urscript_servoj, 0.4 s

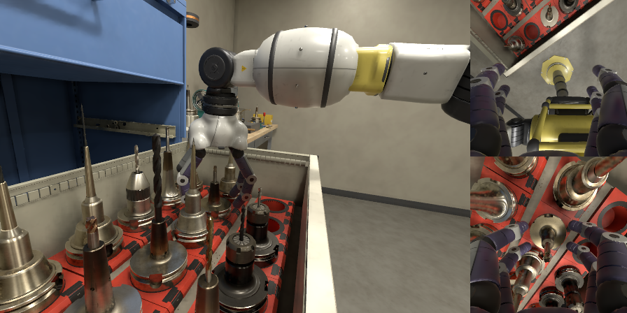R joints 102 -7 -110 27 -72 86 -33, 972 -51 54, 12 -5 -99, -42 -91 0, 94, tips 29 -60 234, 29 59 235, -29 59 235, -29 -59 235. L joints 146 32 -100 106 -40 97 -17, 440 159 400, 0 0 -100, 0 -100 0, 202, tips 29 117 235, 29 -117 235, -29 -117 235, -29 117 235. Torso joints 463. Camera 484 253 310, 78 -59 -23, -59 -81 5
servoj([1.7816, -0.1210, -1.9139, 0.4790, -1.2614, 1.5097, -0.5718]) # right
rq_move(137) # right
set_thumb([0.029, -0.060, 0.234]) # right
set_index([0.029, 0.059, 0.235]) # right
set_middle([-0.029, 0.059, 0.235]) # right
set_ring([-0.029, -0.059, 0.235]) # right
servoj([2.5539, 0.5592, -1.7466, 1.8513, -0.6900, 1.6962, -0.2948]) # left
rq_move(0) # left
set_thumb([0.029, 0.117, 0.235]) # left
set_index([0.029, -0.117, 0.235]) # left
set_middle([-0.029, -0.117, 0.235]) # left
set_ring([-0.029, 0.117, 0.235]) # left
set_torso([0.463])

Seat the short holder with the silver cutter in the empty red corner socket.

servoj([1.7769, -0.1227, -1.9153, 0.4773, -1.2636, 1.5050, -0.5714]) # right
set_index([0.029, 0.060, 0.235]) # right
set_middle([-0.029, 0.060, 0.235]) # right
set_ring([-0.029, -0.060, 0.235]) # right
